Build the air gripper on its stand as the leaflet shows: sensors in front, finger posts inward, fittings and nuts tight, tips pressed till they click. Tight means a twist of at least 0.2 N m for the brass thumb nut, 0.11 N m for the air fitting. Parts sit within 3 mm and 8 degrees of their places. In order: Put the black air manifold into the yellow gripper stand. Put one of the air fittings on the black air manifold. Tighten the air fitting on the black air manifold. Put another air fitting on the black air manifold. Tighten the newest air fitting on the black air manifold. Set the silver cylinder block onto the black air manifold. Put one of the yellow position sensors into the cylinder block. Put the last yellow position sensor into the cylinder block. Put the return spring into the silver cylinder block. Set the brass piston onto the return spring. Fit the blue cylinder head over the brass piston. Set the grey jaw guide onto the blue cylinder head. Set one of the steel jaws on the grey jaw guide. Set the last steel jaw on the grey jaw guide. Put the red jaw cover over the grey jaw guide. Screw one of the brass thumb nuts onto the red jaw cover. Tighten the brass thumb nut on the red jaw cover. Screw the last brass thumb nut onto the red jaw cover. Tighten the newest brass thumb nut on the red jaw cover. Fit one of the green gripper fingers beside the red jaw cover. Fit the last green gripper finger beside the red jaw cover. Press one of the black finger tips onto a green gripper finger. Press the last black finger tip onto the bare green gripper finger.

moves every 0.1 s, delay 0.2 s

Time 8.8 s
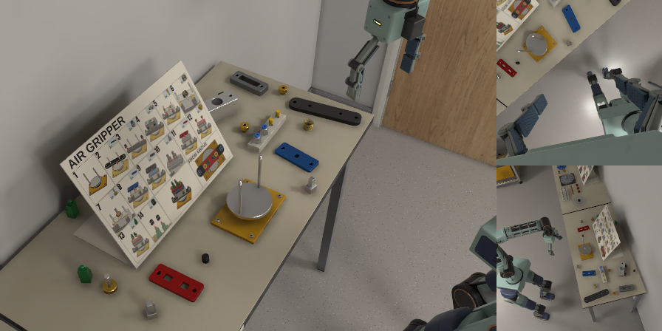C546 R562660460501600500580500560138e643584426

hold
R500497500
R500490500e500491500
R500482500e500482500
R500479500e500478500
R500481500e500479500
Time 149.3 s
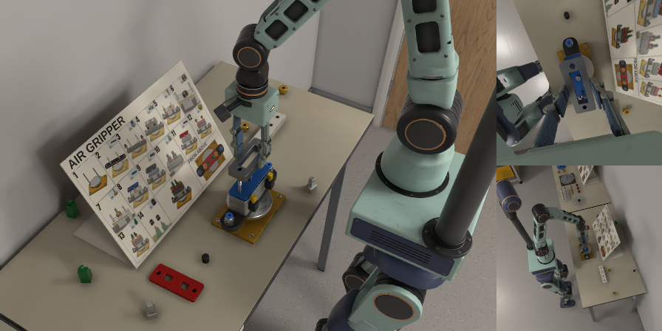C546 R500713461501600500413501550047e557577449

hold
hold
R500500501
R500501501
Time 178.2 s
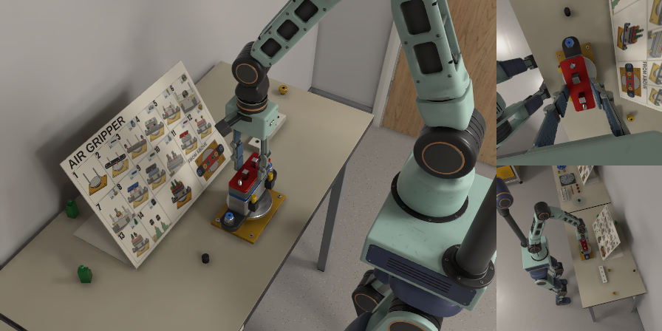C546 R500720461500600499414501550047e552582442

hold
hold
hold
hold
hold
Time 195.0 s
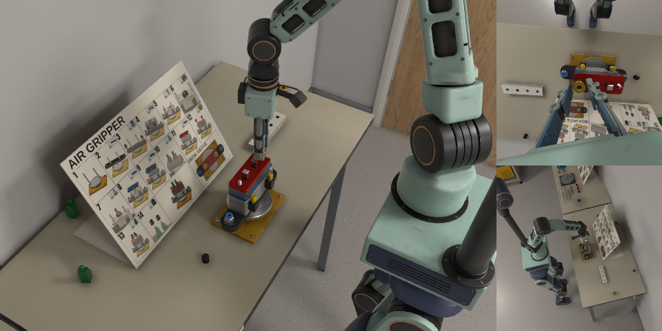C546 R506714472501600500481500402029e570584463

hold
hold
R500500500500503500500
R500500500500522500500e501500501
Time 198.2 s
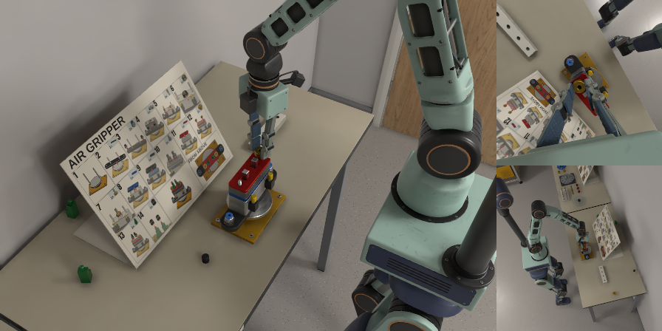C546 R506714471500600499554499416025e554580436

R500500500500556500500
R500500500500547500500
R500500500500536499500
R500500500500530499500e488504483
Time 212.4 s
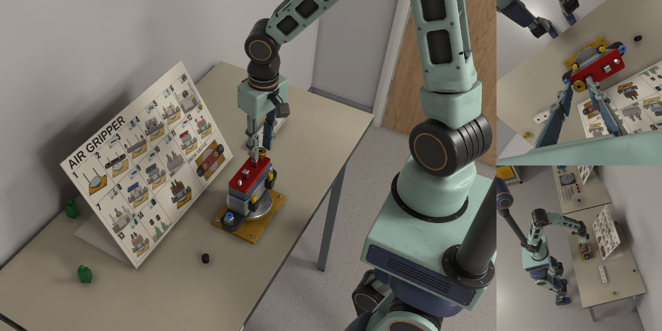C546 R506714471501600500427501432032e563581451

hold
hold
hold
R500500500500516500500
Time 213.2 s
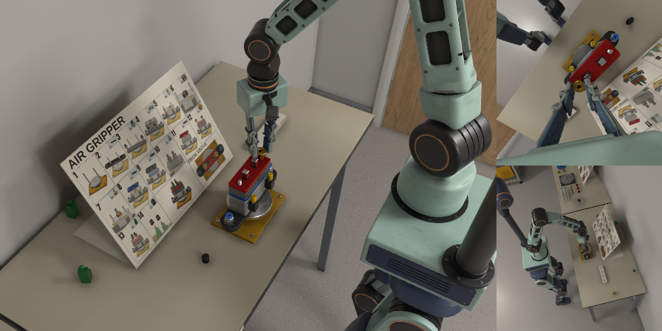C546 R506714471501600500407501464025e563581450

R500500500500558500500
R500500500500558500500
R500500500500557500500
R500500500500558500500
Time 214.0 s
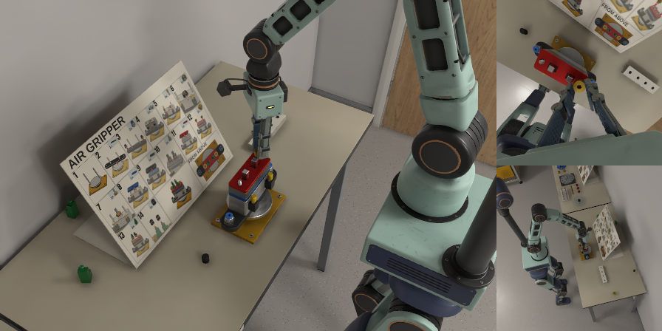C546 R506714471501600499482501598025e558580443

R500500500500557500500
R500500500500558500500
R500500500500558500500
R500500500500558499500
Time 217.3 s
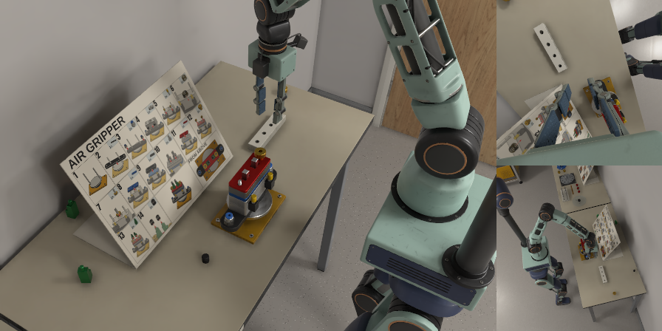C546 R513715508501600499584498446040e545589453

R511521555501465501500
R510522556501465501500
R510523554501465501500
R511523554501465500500
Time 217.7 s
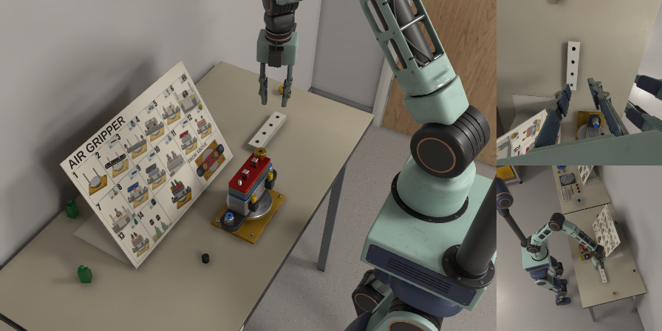C546 R517723529501600498599499490040e545597468

R510523554501466500500
R509523554501466501500
R510524553501466501500
R510523552501467501500
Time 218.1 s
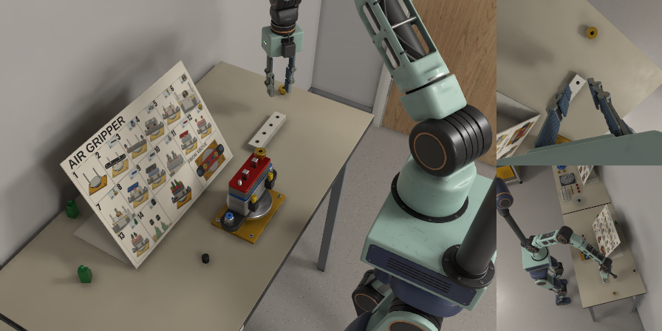C546 R522733553501600498591500541040e549613487

R507519542501473501500
R505514529502481501500
R502507516502489500500
R500502507
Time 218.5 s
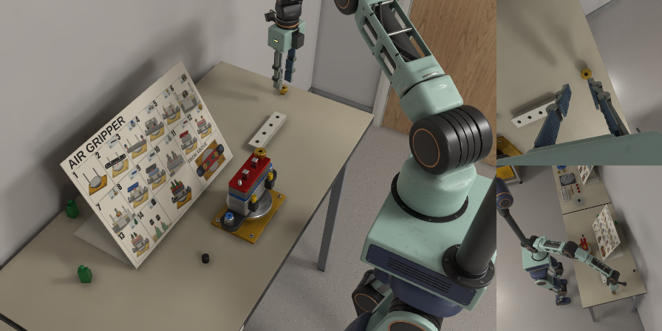C546 R526744575500600498560502580040e555637503

hold
hold
hold
hold
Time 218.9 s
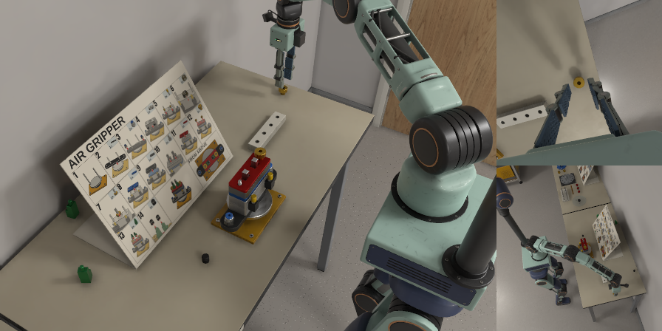C546 R527745578501600499555501583040e556639504

hold
R499500500
hold
hold
R500502501
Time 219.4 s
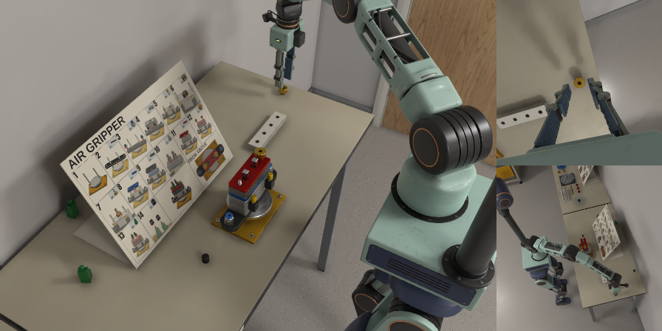C546 R527745578501600499555500583040e555638504

R500510501
R501517500
R501516499
R500509500
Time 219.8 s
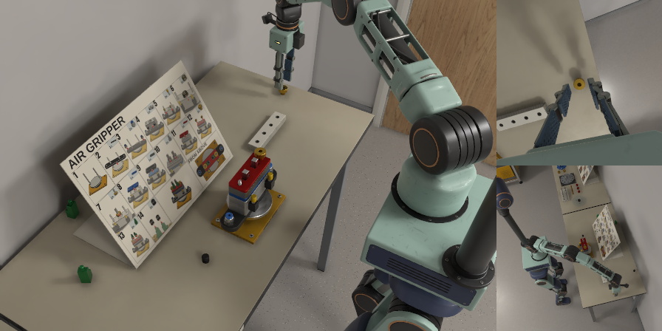C546 R527748578501600499555500583040e555640504

R500504500
hold
R500500500
hold
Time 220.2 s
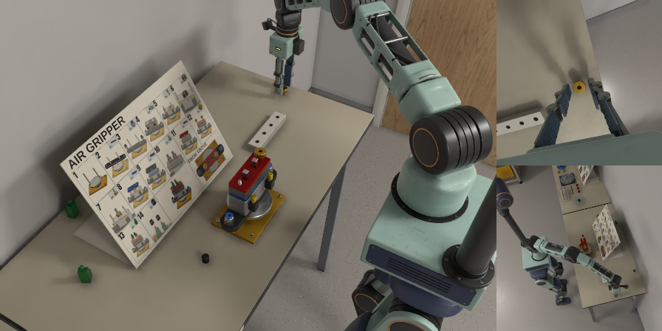C546 R527752578501600499555500583040e555643505

R500500500500500500477
hold
hold
hold
hold
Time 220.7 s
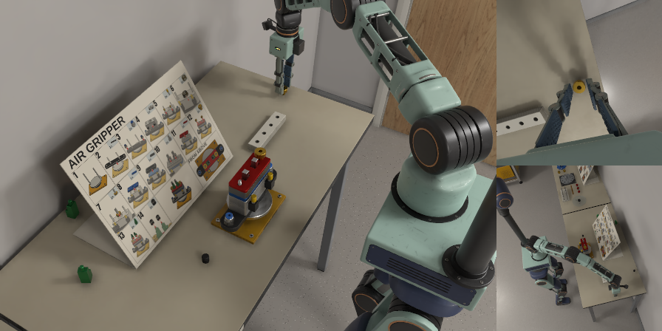C546 R527752578501600499555500583025e555643505

hold
R499498500
R499488497500498500500
R498474493500494500500
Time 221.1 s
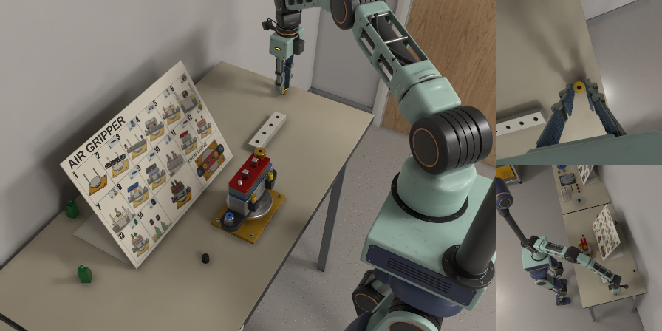C546 R527751578501600499555500583025e555643505

R496459484500486500500
R494449474500478500500
R492447466499473500500
R491448462499469499500
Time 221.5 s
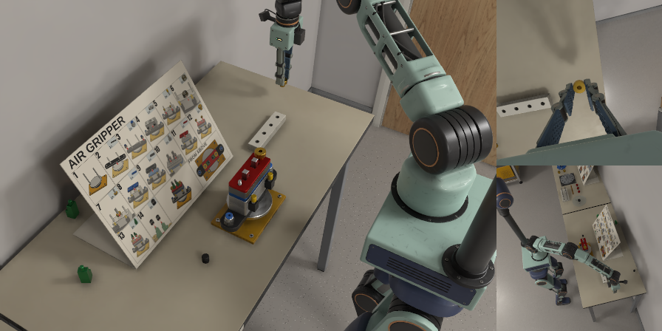C546 R525738573500600500542500591025e556632502

R489451459499465499500
R489455455499462500500
R488462451498459499500
R487467447499456499500
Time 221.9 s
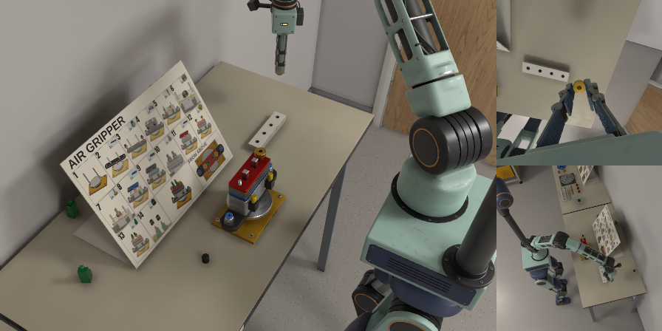C546 R521716556500600501494499600025e559609490

R485477443499452499500
R485486440499449500500
R485494439498448500500
R485498437499447499500
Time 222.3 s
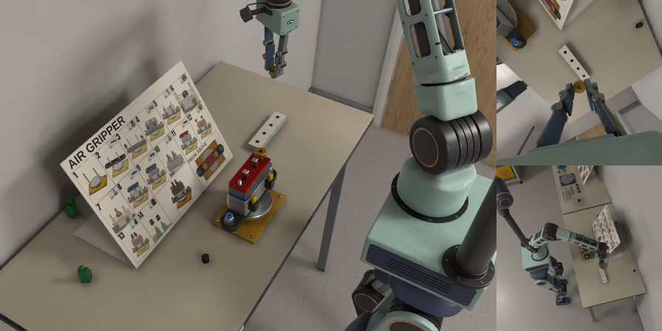C546 R515704533500600501432500574025e565593476

R484500437499448499500
R483500437499448500500
R485500439499448500500
R485500439499448500500
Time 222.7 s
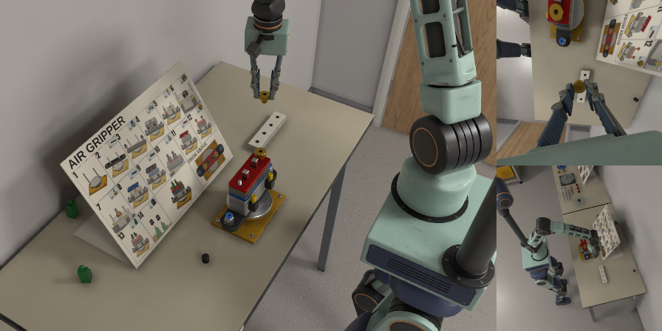C546 R508703506501600501400501503025e568585465

R484500438499448500500
R484500438499448500500
R485500439499448500500
R486501442499451500500
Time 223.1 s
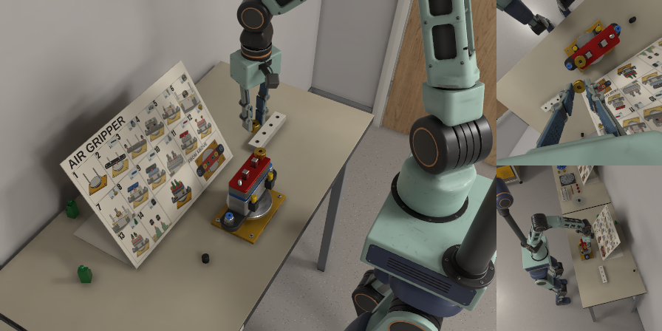C546 R500703475500600501435501424025e569581456

R488505451499459500500e493507514
R490511462499468500500e492515529
R494516479499481500500e491517530
R497517490499491500500e491515524
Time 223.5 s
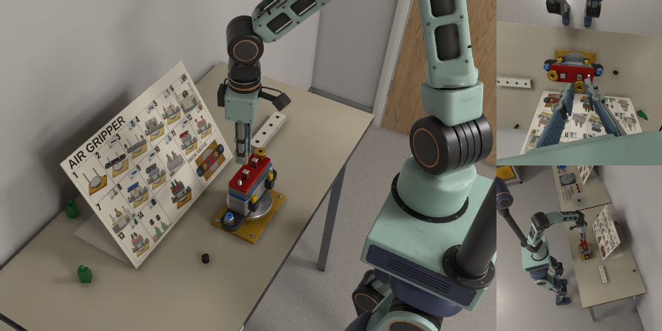C546 R496705455500600501488501401025e567582457

R498511496e495509514
hold
R500500500
hold
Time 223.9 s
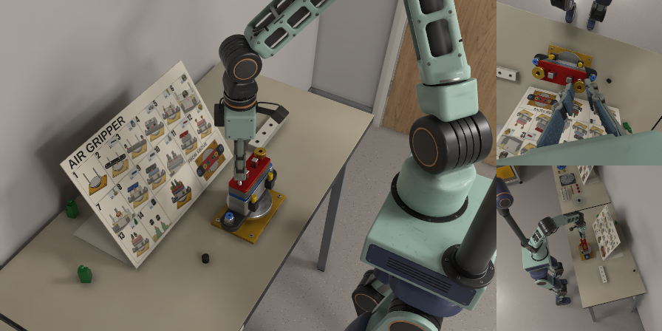C546 R494710451501600500501500400025e563588467

hold
R501502500
R501503500e500504507
R500504500e500506510
R500505500e499505509
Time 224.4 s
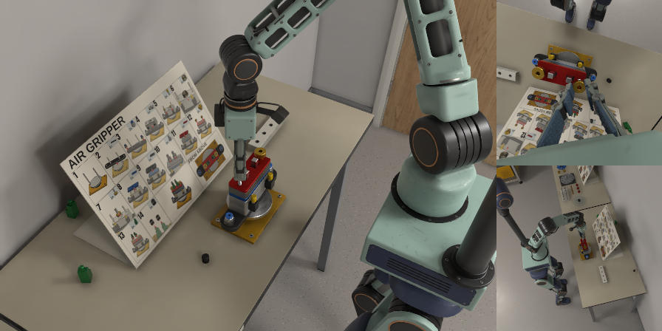C546 R494711451500600500501500400025e563588467

R500505500
R500504500
R500504500
R501504500
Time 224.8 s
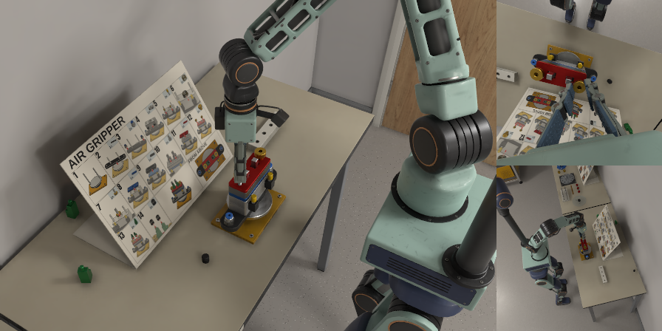C546 R494713451500600500501500400025e562590470

R500502500
hold
hold
R500501500500523500500
R500501500500548500500
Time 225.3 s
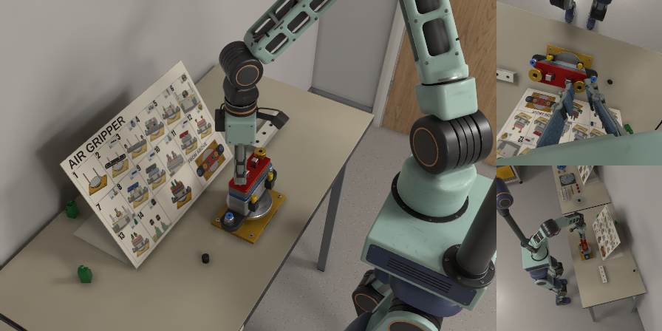C546 R494714451500600500501500400025e562591471

R500501500500557500490
R500501500500557500500
R500501500500557500500
R500501500500557500500
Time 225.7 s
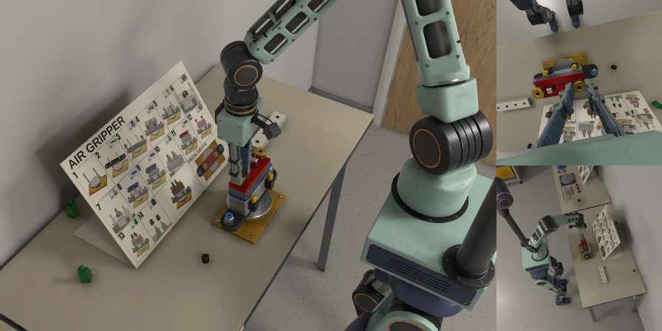C546 R494714451500600500447500415025e560587464

R500501500500557500500
R500501500500557500500
R500501500500557500500
R500501500500557499500
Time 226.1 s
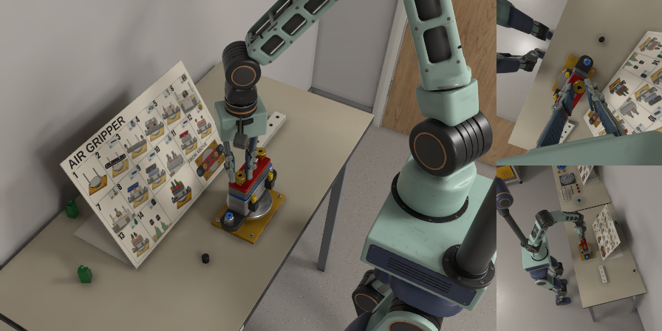C546 R494714451500600500401500485025e559584455

R500501501500556499500
R500501501500556500500
R500501501500557500500
R500501501500557500500
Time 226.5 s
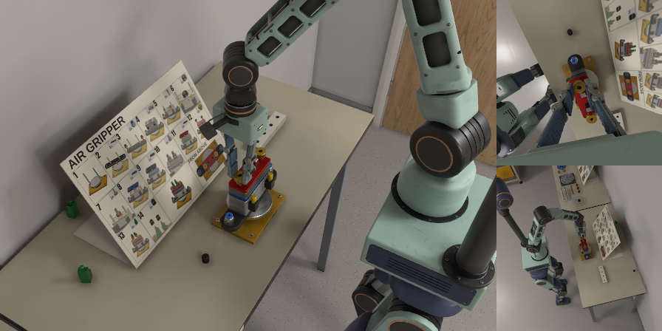C546 R494714451500600500424500564025e557582448

R500501501500557500500
R500501501500557500500
R500501501500557500500
R500501501500557500500
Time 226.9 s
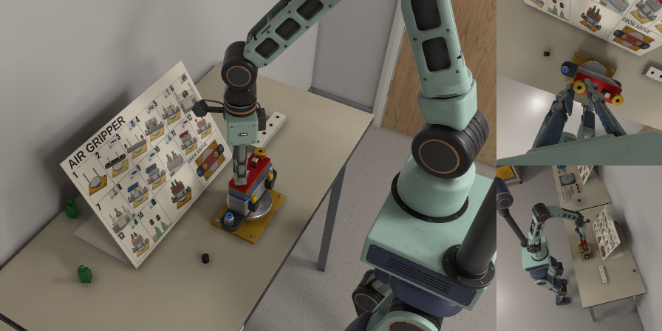C546 R494714451500600500499500600025e555581443

R500501500500557500500
R501501500500557500500
R501501500500556500500
R501501500500556500500
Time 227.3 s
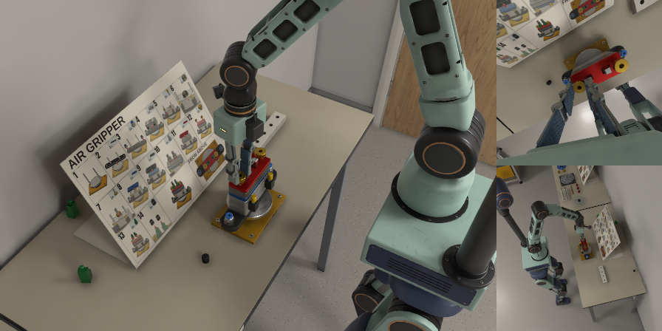C546 R494714451501600500576499565025e554581438

R500501500500557500500
R500501500500557500500
R500501500500557500500
R500501500500556500500e498500495
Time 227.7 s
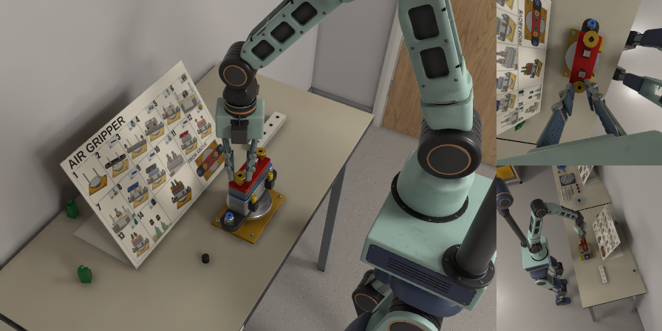C546 R494714451501600500599499486025e552581434

R500501500500556500500
R500501500500557500500
R500501500500557500500
R500501500500555500500
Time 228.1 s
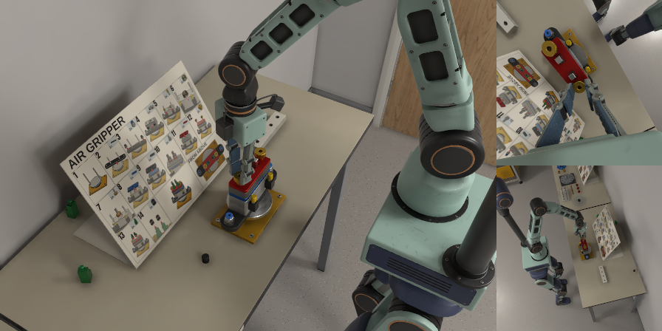C546 R495714451501600500554499416025e551581431

R500501500500543500500
R500501500500531500500e496502487
R500502500500526500500e491505475
R501502500500525500500e486508462
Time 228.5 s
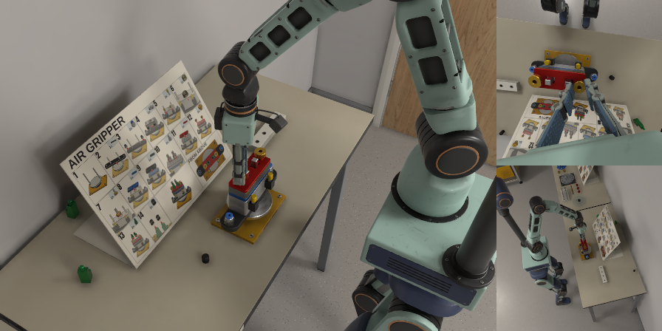C546 R495714451501600500480500402025e550581427

R500501500501520500500e486510463
R500501500501510499500
hold
hold
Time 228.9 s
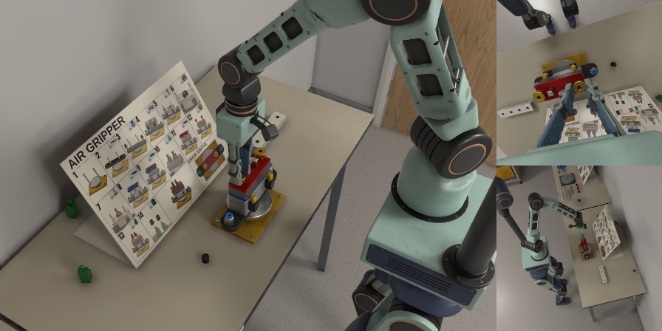C546 R495714451500600499447500415025e546583414

R500501500500499500510
R500501500500499500508e498502495
hold
hold
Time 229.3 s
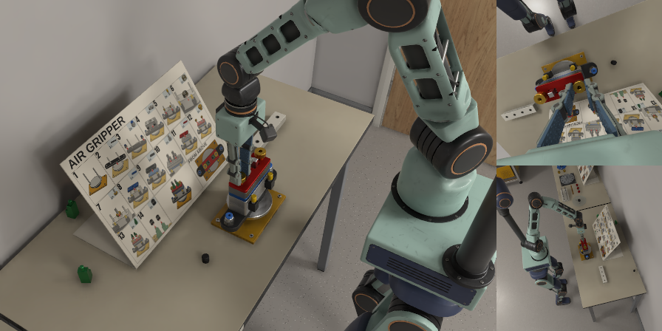C546 R495714451500600499445500417027e545584413

R500500500501489500500
R500499501500467500500
R500499501500450500500
R499499501500444500500
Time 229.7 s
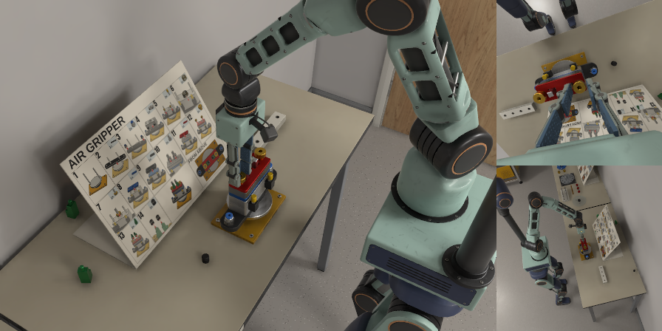C546 R495714451500600500450500413033e545584412

R500500499500442500500
R500500500500442500500
R500500500500443500500
R500500500500443500500
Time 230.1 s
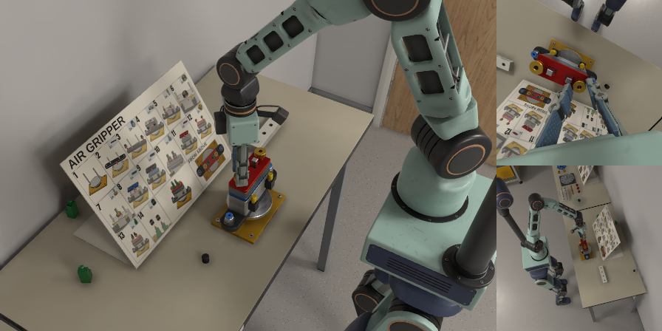C546 R494714451501600500529500404033e547582418

R500500500500444500500
R500500500500443500500
R500500500500443500500
R500500500499442500500
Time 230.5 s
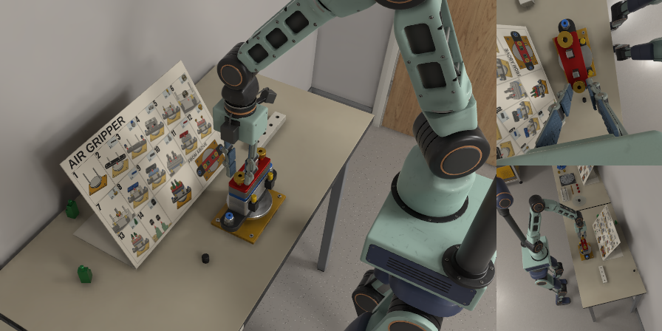C546 R494714451501600500591499459033e549581424

R500500500499443500500
R500500500500444500500
R500500500500443500500
R500500500500443500500
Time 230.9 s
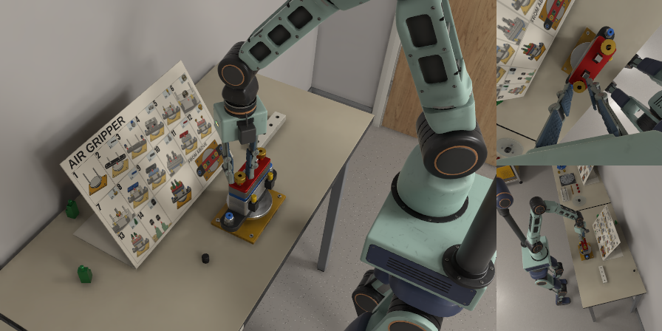C546 R494714451501600500590500543033e551581429

R500500500500443500500
R500500500500443500500
R500500500500443500500
R500500500500443500500
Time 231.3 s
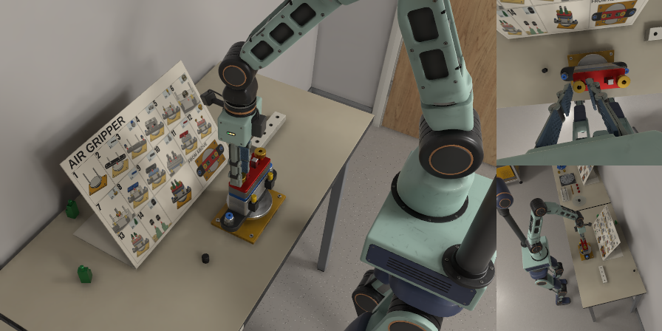C546 R494714451501600500516500599033e552581434

R500500500500443500500
R500500500500443500500
R500500500500443500500
R500500500500443500500
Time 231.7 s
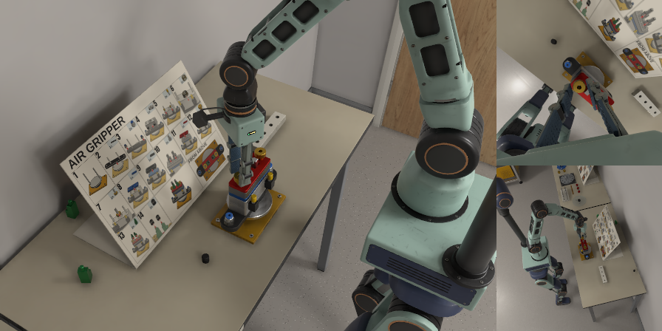C546 R494714451501600500443500582033e553581437

R500500500500443500500
R500500500500443500500
R500500500500443500500e502501507
R500500500500443500500
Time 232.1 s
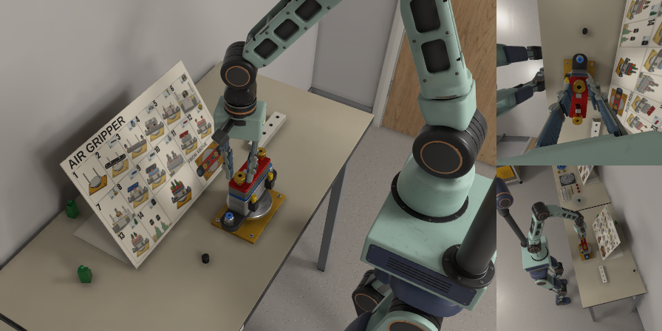C546 R494714451501600500400501499033e555581443

R500500500500443500500
R501500501500443500500
R501500500500448500500
R500500499500458500500
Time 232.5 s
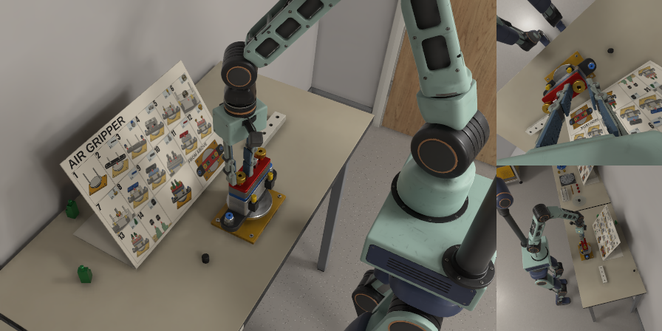C546 R494714451501600500427501431033e556582446

R500501500500466500500e504505519
R500501501500469500500e506509530
R500500501499479500500e506509527
hold
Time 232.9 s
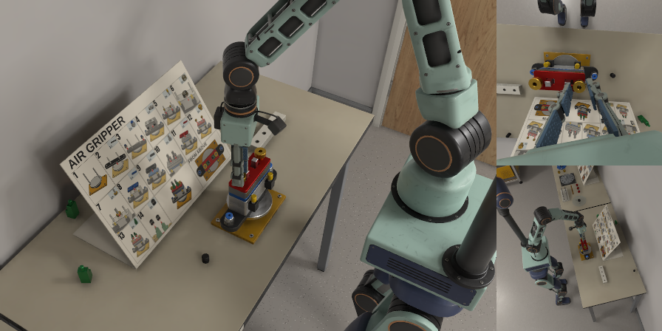C546 R494714451501600500486500401033e557583452

R500500499500499500500
hold
hold
hold
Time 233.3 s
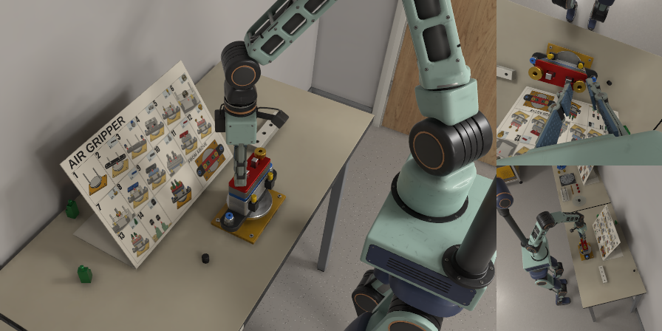C546 R494714451500600500505500400033e559585458

hold
R501500500
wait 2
R500500500500500500483
hold
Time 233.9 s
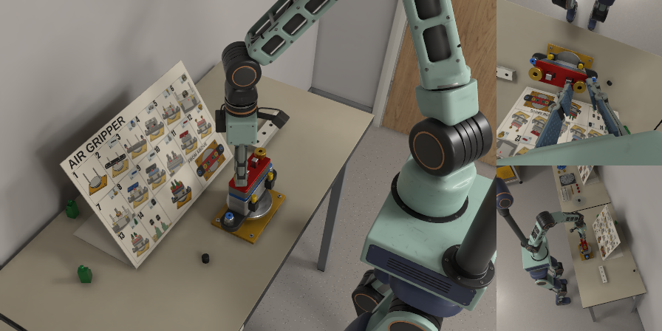C546 R495714451500600500504500400033e559585458

hold
hold
hold
hold
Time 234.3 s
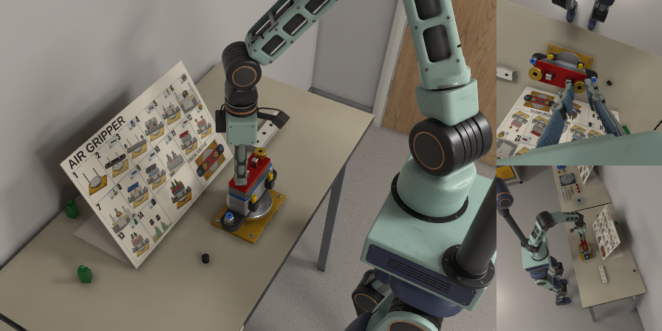C546 R495714451500600500504500400025e559585458

hold
R500500500500517500500e500501504
R500500500500540500500
R500500500500553500500
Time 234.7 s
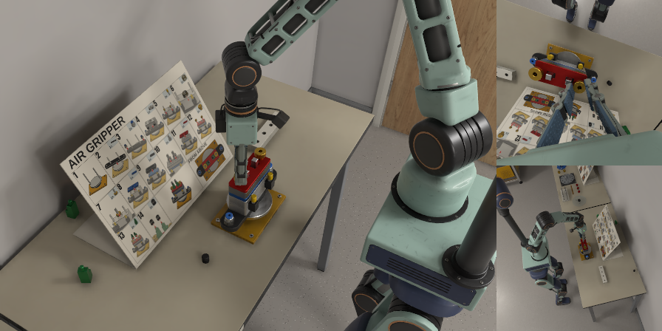C546 R495714451500600500501500400025e559585458

R500500500500558500500
R500500501500558500500
R500500501500557500500
R500500501500557500500
